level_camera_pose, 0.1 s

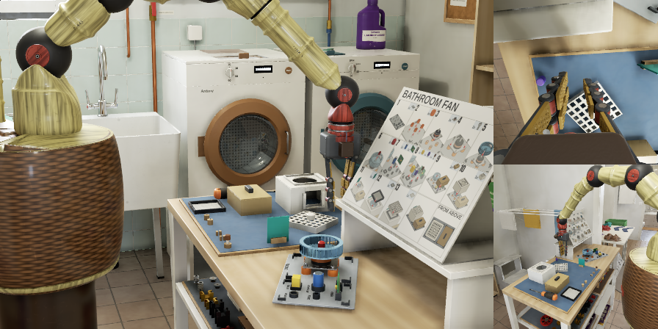R 230 520 1717, 0 100 0, -96 0 -26, 25. Base. Camera 616, 0 24 97, 100 0 0
R558630679500600500404500474025 B500500500

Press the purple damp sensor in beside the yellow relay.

R569633685500600500405500468025
